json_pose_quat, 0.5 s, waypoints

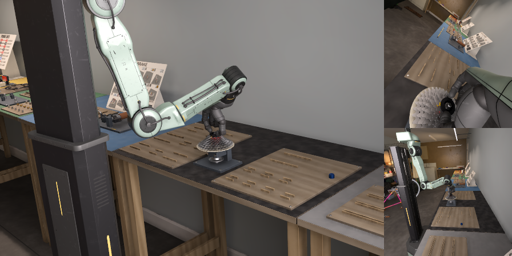R 463 -78 116, 0 0 -100, 34 94 1, 21, tips 22 28 129, 23 84 131, 8 53 89, -13 49 80. Base. Camera -893 -1220 691, 70 65 -29, 66 -75 -8
{"arm": {"position": [0.463, -0.078, 0.116], "rotation": [0.002, 0.171, 0.985, 0.003], "gripper": 0.021, "thumb": [0.022, 0.028, 0.129], "index": [0.023, 0.084, 0.131], "middle": [0.008, 0.053, 0.089], "ring": [-0.013, 0.049, 0.080]}, "base": [0.000, 0.000, 0.000]}

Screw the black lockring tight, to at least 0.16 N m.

{"arm": {"position": [0.464, -0.078, 0.115], "rotation": [0.000, 0.173, 0.985, 0.002], "gripper": 0.012, "thumb": [0.022, 0.033, 0.129], "index": [0.023, 0.077, 0.131], "ring": [-0.014, 0.048, 0.079]}}
